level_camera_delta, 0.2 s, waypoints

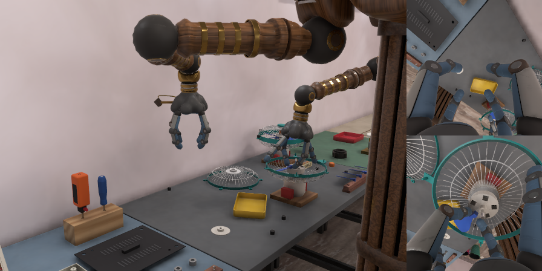R 364 494 1544, -16 98 -9, 54 1 -84, 23, tips 0 -21 179, 139 0 163, 0 21 179, -142 0 161. L -48 356 1364, 1 100 0, -75 1 66, 82, tips 0 51 178, 51 0 178, 0 -51 178, -51 0 178. Base. Camera 653, 0 24 97, 100 0 0

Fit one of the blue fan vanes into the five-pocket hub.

R502489502500500500501t500500500i505500495m500500500r497500497 L500500500500500500499t500500500i501500500m500500500r500500500 B500500500
